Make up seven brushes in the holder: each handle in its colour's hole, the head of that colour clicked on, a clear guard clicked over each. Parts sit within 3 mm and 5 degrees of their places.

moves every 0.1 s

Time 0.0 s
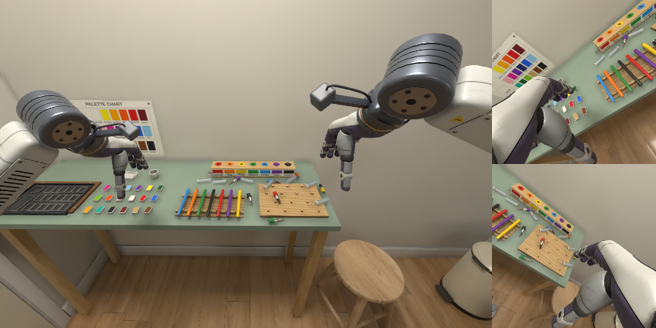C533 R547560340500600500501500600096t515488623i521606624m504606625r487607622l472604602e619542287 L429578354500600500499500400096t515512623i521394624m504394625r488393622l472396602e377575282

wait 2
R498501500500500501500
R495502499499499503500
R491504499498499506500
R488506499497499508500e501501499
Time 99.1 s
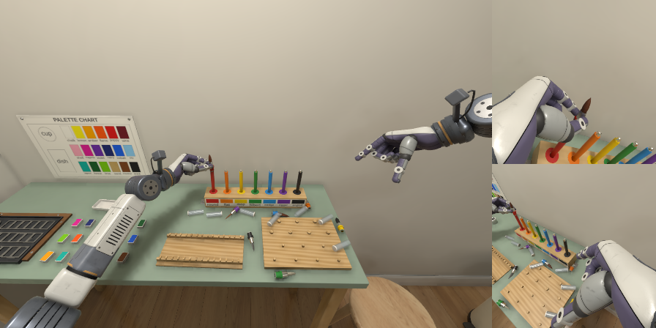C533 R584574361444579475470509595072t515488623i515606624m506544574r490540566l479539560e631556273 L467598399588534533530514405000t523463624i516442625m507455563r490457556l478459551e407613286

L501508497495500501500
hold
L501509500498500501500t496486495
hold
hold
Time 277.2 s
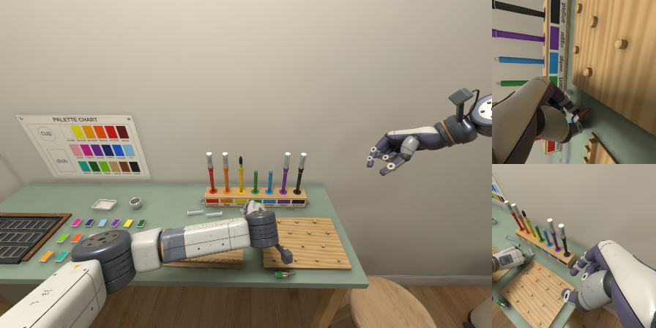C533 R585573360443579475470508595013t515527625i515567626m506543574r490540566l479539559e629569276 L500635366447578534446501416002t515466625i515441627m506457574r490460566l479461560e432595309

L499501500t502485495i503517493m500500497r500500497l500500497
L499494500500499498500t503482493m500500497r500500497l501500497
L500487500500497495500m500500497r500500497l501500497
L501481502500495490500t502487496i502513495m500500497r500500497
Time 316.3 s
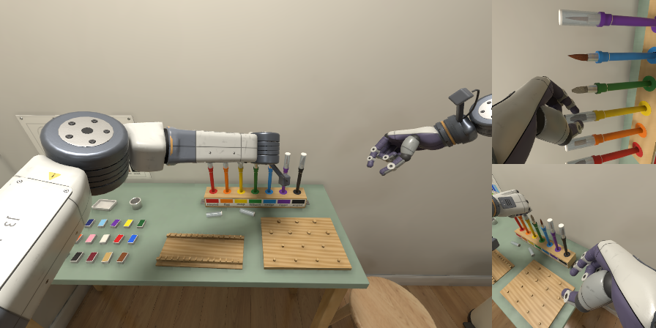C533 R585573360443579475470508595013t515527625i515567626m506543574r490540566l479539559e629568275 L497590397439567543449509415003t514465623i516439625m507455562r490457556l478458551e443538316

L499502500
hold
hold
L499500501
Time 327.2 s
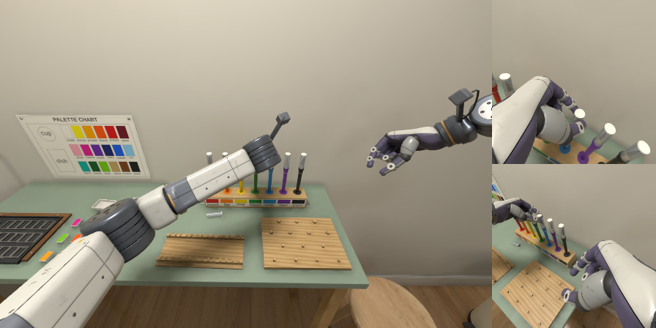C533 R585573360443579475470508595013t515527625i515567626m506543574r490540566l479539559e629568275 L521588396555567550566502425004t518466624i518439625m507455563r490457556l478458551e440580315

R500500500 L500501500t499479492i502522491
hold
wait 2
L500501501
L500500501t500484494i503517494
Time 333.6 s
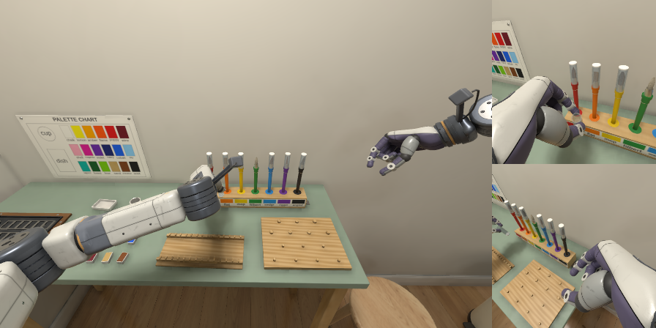C533 R585573360443579475470508595013t515527625i515567626m506543574r490540566l479539559e629568275 L480598373533577555563525426005t515468624i516441625m507455563r490458557l478458551e404586302

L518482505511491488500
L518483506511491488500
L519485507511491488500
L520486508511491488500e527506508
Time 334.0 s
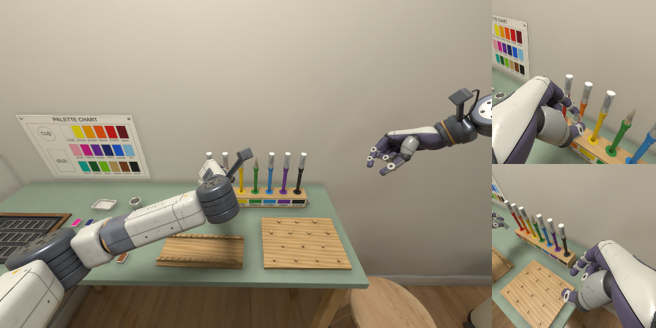C533 R585573360443579475470508595013t515527625i515567626m506543574r490540566l479539559e629568275 L488590376537561570576524439006t515468624i516441625m507455562r490457556l478458551e413590305

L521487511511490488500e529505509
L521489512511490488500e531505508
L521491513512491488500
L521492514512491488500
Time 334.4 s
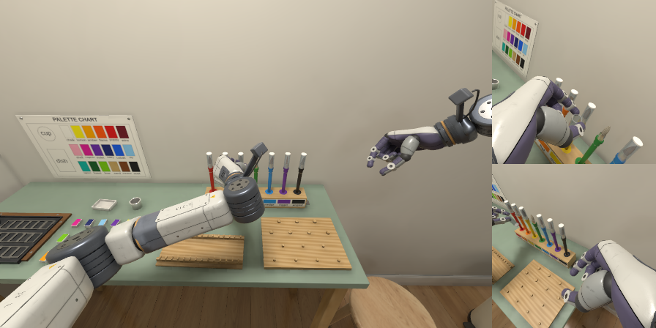C533 R585573360443579475470508595013t515527625i515567626m506543574r490540566l479539559e629568275 L497584381535542584587518454006t515468624i516441625m507455562r490457556l478458551e426592308

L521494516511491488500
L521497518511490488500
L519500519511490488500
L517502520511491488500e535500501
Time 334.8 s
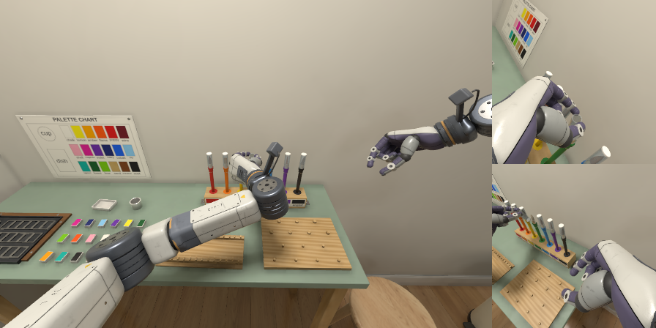C533 R585573360443579475470508595013t515527625i515567626m506543574r490540566l479539559e629568275 L505582389528522593595509469006t515468624i516441625m507455562r490457556l478458551e441595310

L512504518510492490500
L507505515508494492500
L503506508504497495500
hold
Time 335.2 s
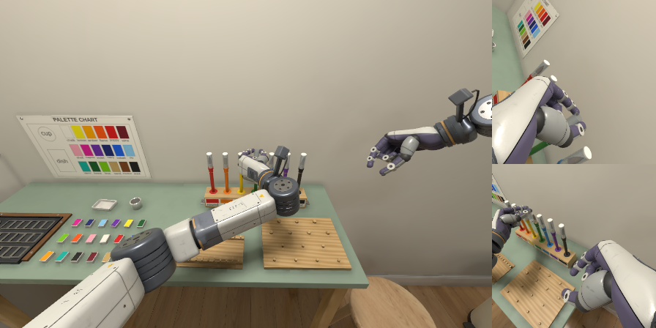C533 R585573360443579475470508595013t515527625i515567626m506543574r490540566l479539559e629568276 L508583395522508597598500478005t517468624i516441625m507455562r490457556l478458551e451595310

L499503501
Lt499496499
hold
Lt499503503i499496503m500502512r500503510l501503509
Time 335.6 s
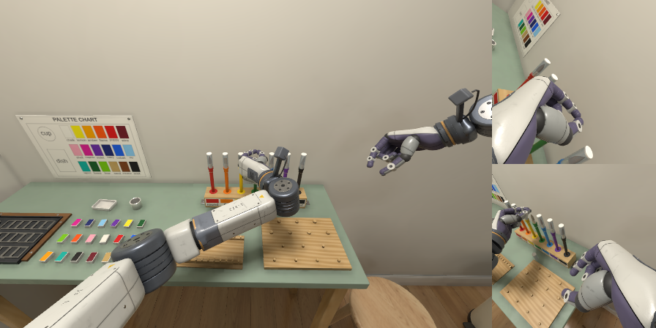C533 R585573360443579475470508595013t515527625i515567626m506543574r490540566l479539559e629568275 L508583395522509597598500478000t516461622i517449623m507455562r490457556l478458551e451595309

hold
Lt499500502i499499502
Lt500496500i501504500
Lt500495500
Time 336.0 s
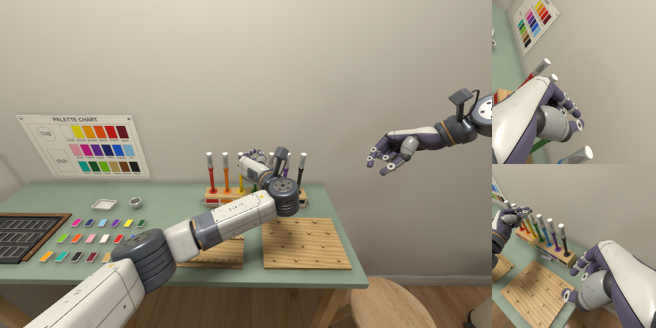C533 R585573360443579475470508595013t515527625i515567626m506543574r490540566l479539559e629568275 L508583395522509597598500478000t515462624i516446626m507457574r490460566l479461560e451595309

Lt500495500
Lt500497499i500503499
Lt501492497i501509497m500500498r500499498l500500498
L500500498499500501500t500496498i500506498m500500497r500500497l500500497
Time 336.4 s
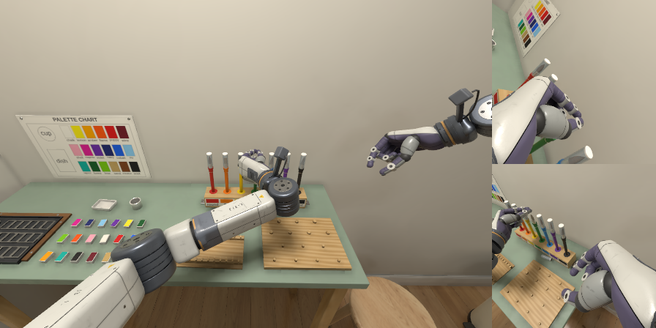C533 R585573360443579475470508595013t515527625i515567626m506543574r490540566l479539559e629568275 L508583395522509597597500478000t515459624i517448625m507457574r490460565l479461559e450595309

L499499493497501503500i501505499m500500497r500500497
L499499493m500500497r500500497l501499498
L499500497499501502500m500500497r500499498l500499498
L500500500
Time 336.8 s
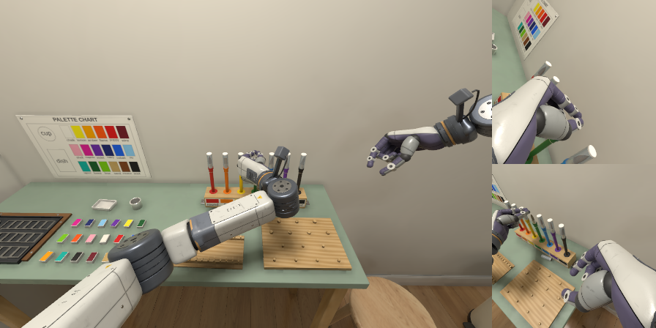C533 R585573360443579475470508595013t515527625i515567626m506543574r490540566l479539559e629568275 L508583393523512597597502477000t515460624i517449626m507457570r490459562l479460556e449595309

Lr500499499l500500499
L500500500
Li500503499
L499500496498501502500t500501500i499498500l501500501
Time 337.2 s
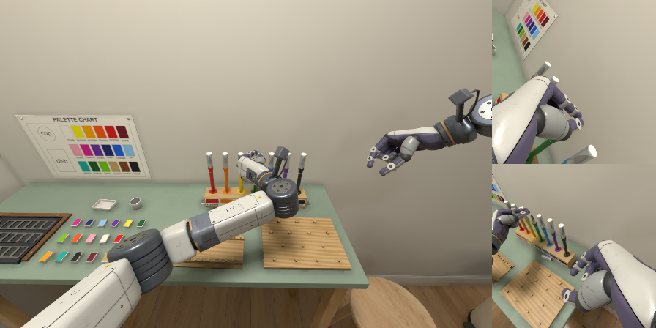C533 R585573360443579475470508595013t515527625i515567626m506543574r490540566l479539559e629568275 L508583393523512597597503476000t515460624i517449626m507457569r490459561l478460555e449595309

L498499492496502504500t500516501i499482502m500500503r500500502l500500502
L498499489494504508500t500528500i498470501m500500505r500501505
L499498488491506511500t500528499i498467500m500500505l500500502
L500498488489507514500t500518499l500500502
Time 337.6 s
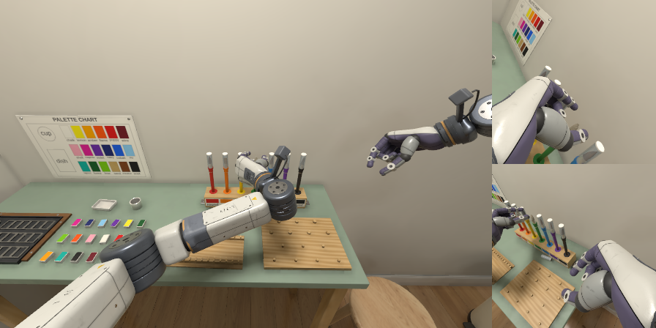C533 R585573360443579475470508595013t515527625i515567626m506543574r490540566l479539559e629568275 L507583389526523594595510471030t515485625i515423628m507457573r490460565l478460557e445595309

L500499489488507515500i500491498r500500501
L502501489488507514500t500502500i500498499e491489505
L502502490488506514500l500501501
L503502490488507514500
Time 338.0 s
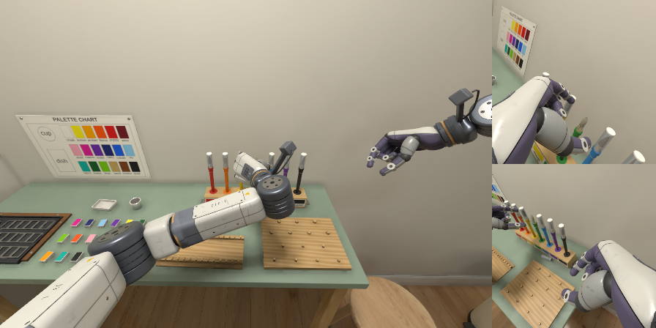C533 R585573360443579475470508595013t515527625i515567626m506543574r490540566l479539559e629568275 L508584384528544585588523459041t515492624i515415626m507457574r490460566l478460559e440591311

L504504491489509514500l501501501
L504504491490510514500
L504505492490510514500
L506505492490509514500
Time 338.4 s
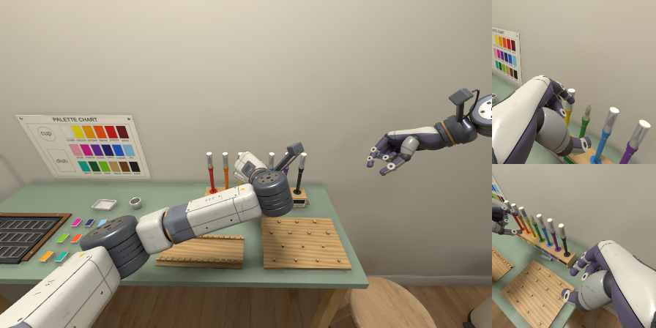C533 R585573360443579475470508595013t515527625i515567626m506543574r490540566l479539559e629568275 L510587380528562573576533444041t515492624i515415626m507457574r490460566l479461560e438588312

L506506494490509514500e497488504
L507506494490510514500
L506507495490511513500
L506507495491512513500
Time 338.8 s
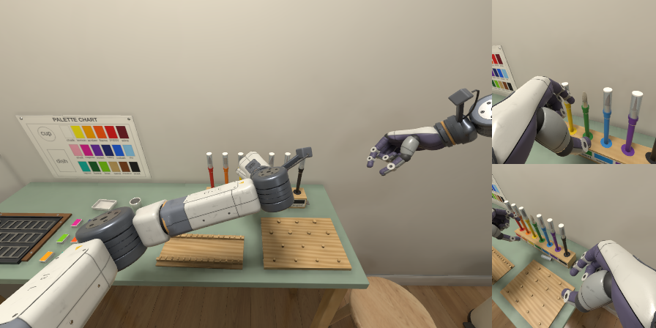C533 R585573360443579475470508595013t515527625i515567626m506543574r490540566l479539559e629568275 L512590377524577560560537429041t515492624i515415626m507457574r490460566l479461560e437584314

L506508496492512513500
L507508496492512513500
L507509497491513513500
L507510498492513513500
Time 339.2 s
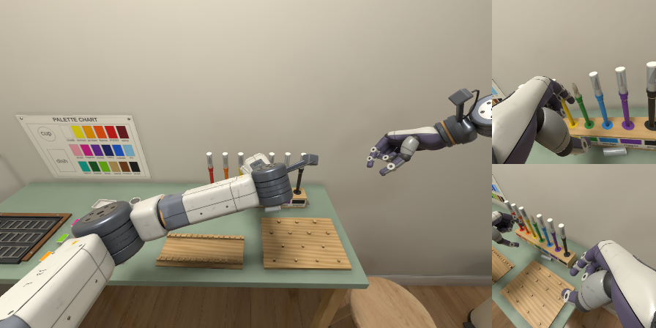C533 R585573360443579475470508595013t515527625i515567626m506543574r490540566l479539559e629568275 L514594375517587546538537416041t515492624i515415626m507457574r490460566l479461560e436581315

L507510499493513512500e499489503
L507510499493514512500
L507510499493515512500
L506510499494515511500
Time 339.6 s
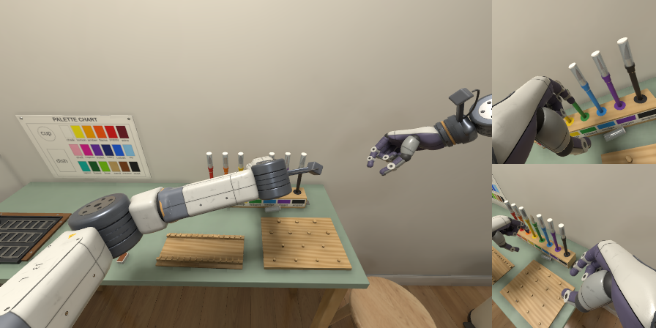C533 R585573360443579475470508595013t515527625i515567626m506543574r490540566l479539559e629568275 L517598374509593534514533407041t515492624i515415626m507457574r490460566l479461560e436577316

L506511500494515511500
L506511501495515511500
L507511501495515511500
L506511501496516510500
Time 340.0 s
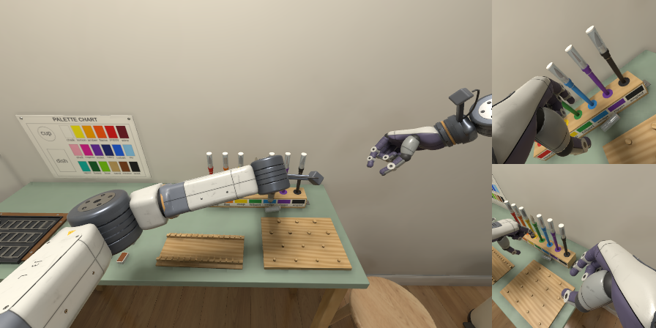C533 R585573360443579475470508595013t515527625i515567626m506543574r490540566l479539559e629568275 L519603374500597526489526404041t515492624i515415626m507457574r490460566l479461560e436575316

L506511502497517510500
L505511502497517509500e499494501
L505512503496517509500e500493501
L504511503497517509500
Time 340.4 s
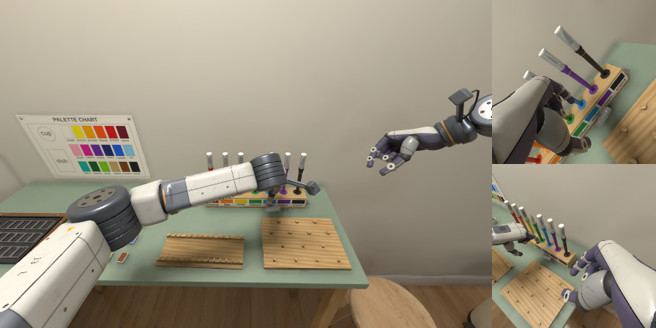C533 R585574360443579475470508595013t515527625i515567626m506543574r490540566l479539559e629568275 L521608375492597522463518409041t515492624i515415626m507457574r490460566l479461560e436573316

L505512503499518508500
L504512503500518508500
L503512503500518507500
L503511504500518507500
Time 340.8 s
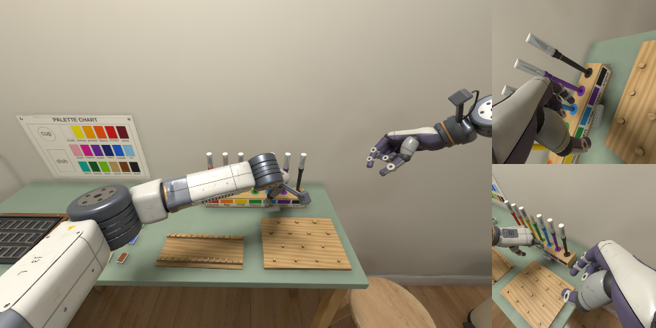C533 R585574360443579475470508595013t515527625i515567626m506543574r490540566l479539559e629568275 L523613376487596524439511421041t515492624i515415626m507457574r490460566l479461560e436572316

L503512504500518507500
L503512504501519507500
L503511504503519506500
L502511505503519505500
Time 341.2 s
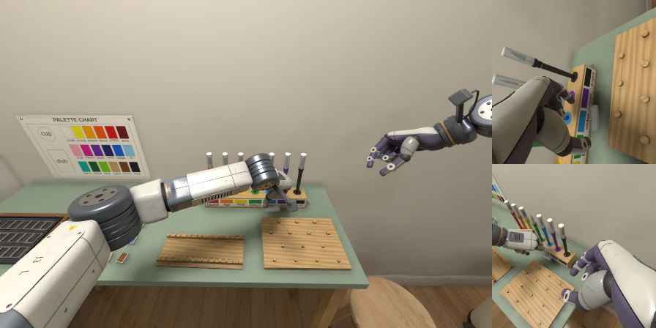C533 R585574360443579475470508595013t515527625i515567626m506543574r490540566l479539559e629568275 L524618378484594529420505441041t515492624i515415626m507457574r490460566l479461560e436573316

L501511505503518504500e497499500
L500511505504518504500
L500511505506518504500
L500512505506519504500
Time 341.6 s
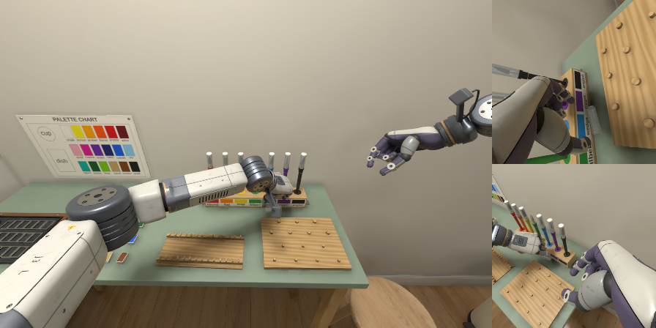C533 R585573360443579475470508595013t515527625i515567626m506543574r490540566l479539559e629568275 L524622380487591539407502464041t515492624i515415626m507457574r490460566l479461560e435573316

L500512506506519503500
L500511507506516502500
L500510506506513502500
L499507504504509501500
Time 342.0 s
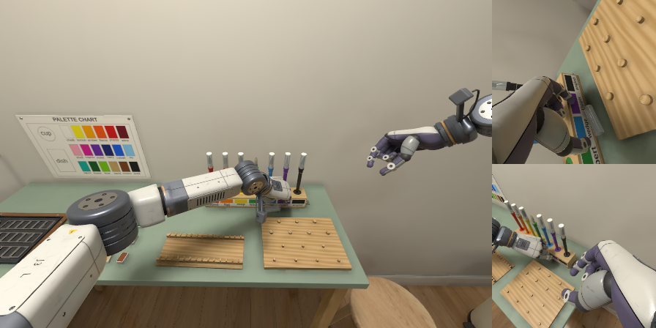C533 R585573360443579475470508595013t515527625i515567626m506543574r490540566l479539559e629568275 L525626383494587548401500486041t515492624i515415626m507457574r490460566l479461560e435575316

L499504502
hold
hold
L500505499
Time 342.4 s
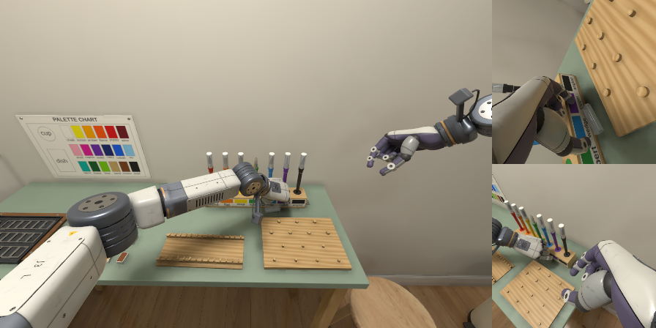C533 R585573360443579475470508595013t515527625i515567626m506543574r490540566l479539559e629568275 L525627384495587550401500490041t515492624i515415626m507457574r490460566l479461560e434576316

L500511499
L499515500
L499514500500499501500
L500512500
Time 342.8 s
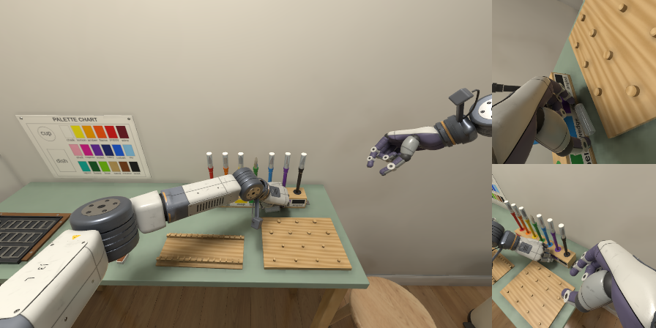C533 R585573360443579475470508595013t515527625i515567626m506543574r490540566l479539559e629568275 L524632384495587550401500489041t515492624i515415626m507457574r490460566l479461560e435578315

L500509500t500495500i500504500
L500506500
L500503500t500495500i500504500
Lt500496500i500505500
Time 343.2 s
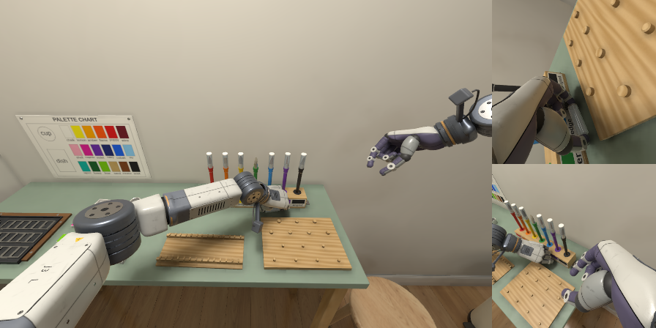C533 R585573360443579475470508595013t515527625i515567626m506543574r490540566l479539559e629568275 L524635384494587550401500489035t515487624i515418626m507457574r490460566l479461560e436580315

Lt500497500i500505500
Lt500497500i500501500
Li501503500
Lt501493499i501508499m500500498r500500498l500499498
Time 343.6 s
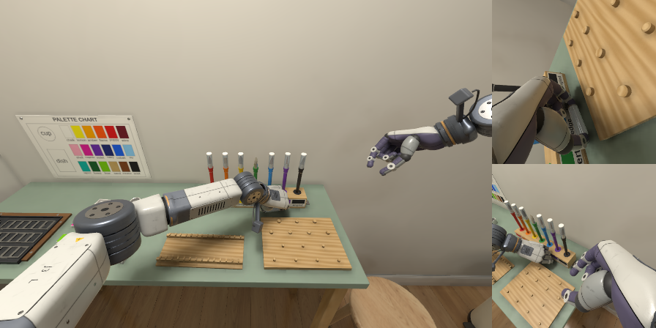C533 R585573360443579475470508595013t515527625i515567626m506543574r490540566l479539559e629568275 L524635384494587550401500489032t515485624i515420626m507457574r490460566l479461560e436580315

L500499500t501490499i501512498m500500497r500500497l501500497
L500494500m500500497l501500497
L499488499500501500500t501488499i501512499m500500497r500500497l501500497
L494480496500505500500m500500497r500500497e487487501
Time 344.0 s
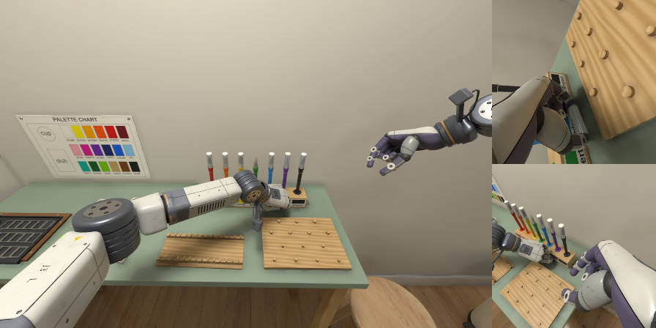C533 R585573360443579475470508595013t515527625i515567626m506543574r490540566l479539559e629568275 L524633383494587550401500489030t515485624i515422625m507457571r490460563l479461556e435579315

L486476492500509500500m500500497r500500497l500500498
L477480487500513500500m500500497r500500497l500500498
L470489482499514500500
L466497479499515500500i501513498m500500497r500499497l500499498
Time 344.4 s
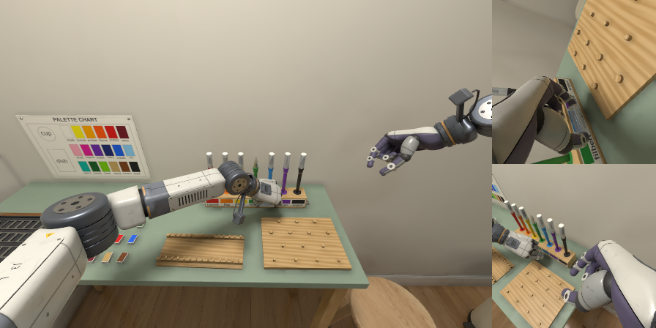C533 R585573360443579475470508595013t515527625i515567626m506543574r490540566l479539559e629568275 L516625378502586550400500505030t515484624i515422626m507457567r491460559l479461553e423575314

L466502478500515500500
L467508479500515500500
L469512481499515500500m500499498r499499499l500499499
L478519486499514500500
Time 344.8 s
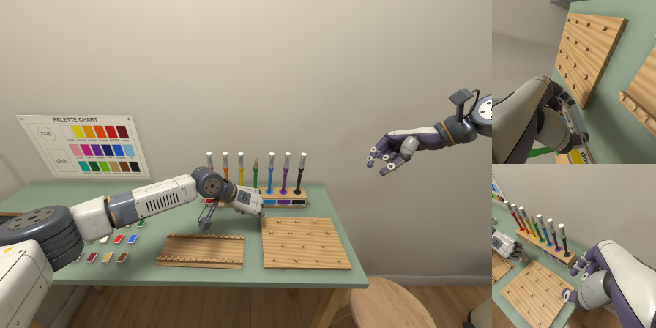C533 R585573360443579475470508595013t515527625i515567626m506543574r490540566l479539559e629568275 L503627370513586549404500526030t515484624i514422625m507456564r490459557l479459552e409579308

L487523492500512500500e494511494
L495519497500507501500m500499499r500499499l500499499e500508497
L498511500e502506499
Le502503500
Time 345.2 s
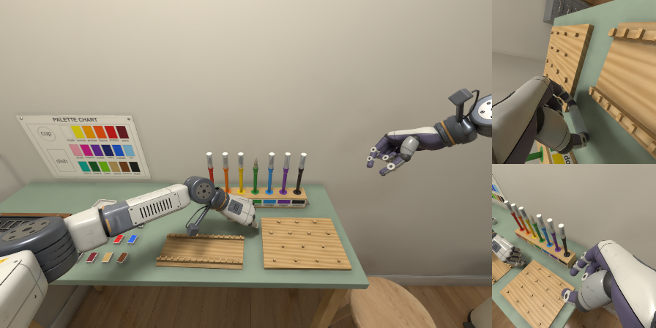C533 R585574360443579475470508595013t515527625i515567626m506543574r490540566l479539559e629568275 L500635367518587547407499537031t515484624i514422625m507455563r490458556l478458551e407583305

L500502500
hold
hold
Lt500494499i501506499
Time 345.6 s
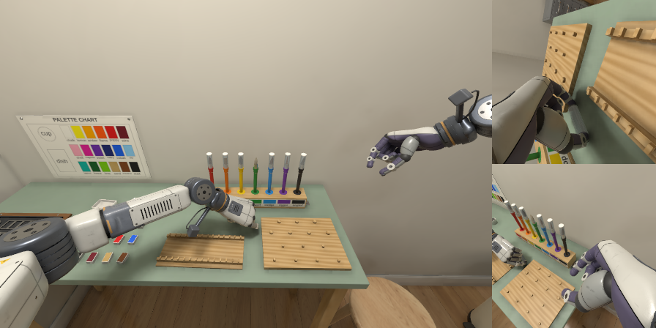C533 R585574360443579475470508595013t515527625i515567626m506543574r490540566l479539559e629568275 L500635367518587547407499537031t515484624i514422625m507455563r490458556l478458551e408583305

Lt499500500i500501500
Lt500502500i500498500
Lt500504500i500496500
Lt500509500i500491500m500501503r500501502l500501501
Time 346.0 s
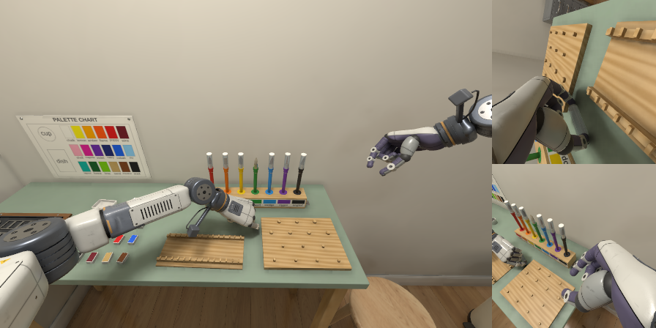C533 R585574360443579475470508595013t515527625i515567626m506543574r490540566l479539559e629568275 L500635367518587547407499537036t515488624i514418625m507455563r490458556l478458551e408583306

Lm500501506r500503503l501503503
Lt500504500i500496500r500501506l500501504
Lm500500506r500501504l500501503
Lm500500506r500500503l501501505
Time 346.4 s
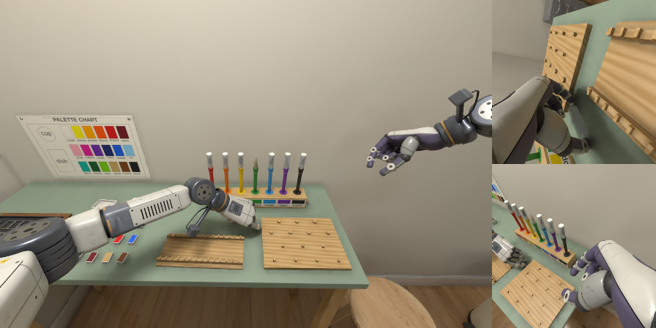C533 R585574360443579475470508595013t515527625i515567626m506543574r490540566l479539559e629568275 L500635367518587547407499537044t515494624i514413625m507456570r490460561l478460555e408583306

Lr500500502
L500497500r500500502l501500504
L500493500r500500502l500500502
L500491500500499500500r500500502
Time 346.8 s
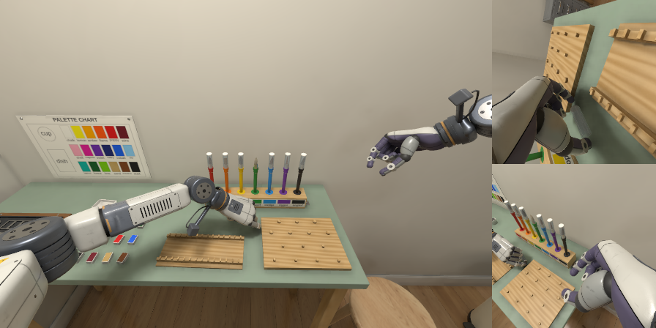C533 R585574360443579475470508595013t515527625i515567626m506543574r490540566l479539559e629568275 L500634367518587547407499537044t515493624i514413625m507456574r490460564l479461559e407582306

L500492500500495500500r500500502
L501493500500490500500
L502493500500485500500
L502493499500483500500e496486502
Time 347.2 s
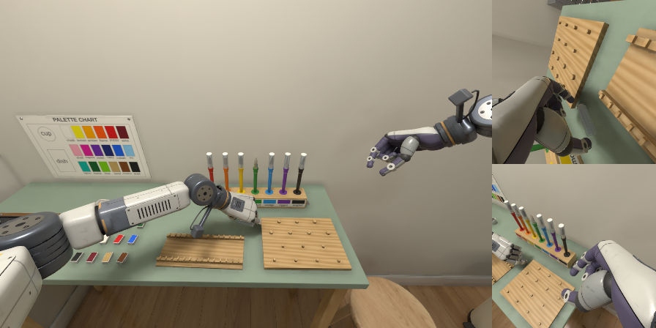C533 R585574360443579475470508595013t515527625i515567626m506543574r490540566l479539559e629568275 L500631368510587549402499522044t515493624i514413625m507456574r490460566l479461560e406580306

L502493499500481500500
L503493499500481500500
L503494499500481499500
L503494500500481499500
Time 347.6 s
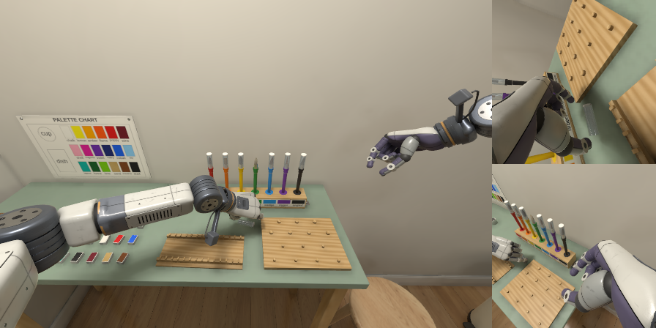C533 R585574360443579475470508595013t515527625i515567626m506543574r490540566l479539559e629568275 L500628367497586550400499495044t515493624i514413625m507456574r490460566l479461560e406576307

L503493500500481500500
L504493500500481500500t500488500i500511500
L504493500500481500500
L504494501500481500500t500489500i500511500e513501506
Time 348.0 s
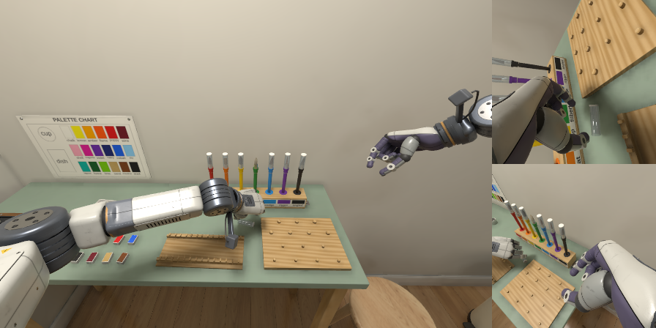C533 R585574360443579475470508595013t515527625i515567626m506543574r490540566l479539559e629568275 L502625367484587547405499469029t515483624i514422626m507456574r490460566l479461560e409578308

L504493500500481500500t500491500i501512500
L504493501500481500500t500492500i500506500
L505494501500481500500t500498500i500506500
L506495500500481500500t500497500
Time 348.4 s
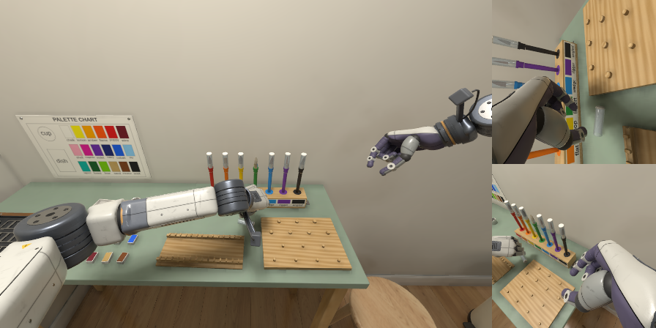C533 R585573360443579475470508595013t515527625i515567626m506543574r490540566l479539559e629568275 L503622367472587541417500444018t515476624i515431626m507456574r490460566l479461560e416578311

L506497500500481500500t501498499i501506499
L506500500500481500500t500497500i500501500
L505504500500481500500t500499500
L504506501500481500500
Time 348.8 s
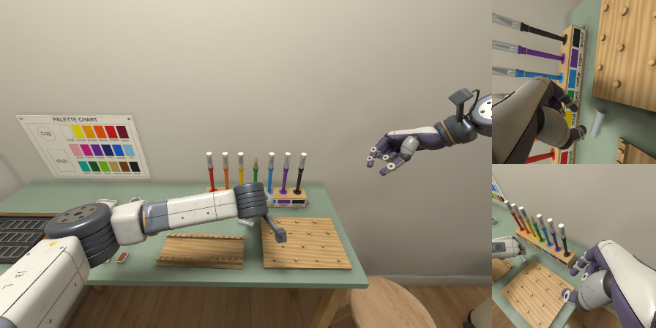C533 R585573360443579475470508595013t515527625i515567626m506543574r490540566l479539559e629568275 L505623367462587532435500424015t515474624i515433626m507456574r490460566l479461560e425580313

L503507501500482500500
L502507501500481501500
L501507501500481501500
L501507501500483500500e521502502
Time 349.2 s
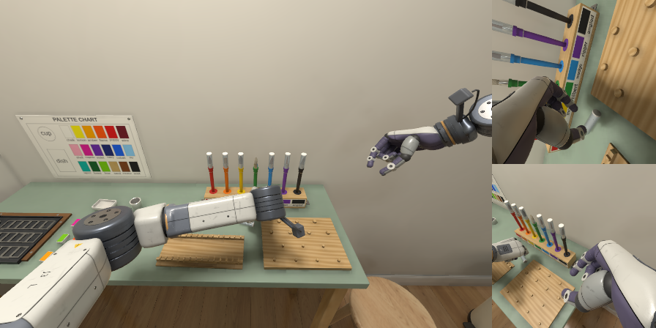C533 R585573360443579475470508595013t515527625i515567626m506543574r490540566l479539559e629568275 L505625367455587520458499409015t515474624i515433626m507456574r490460566l479461560e435583314

L501507501501486500500
L501505501501490500500
hold
hold
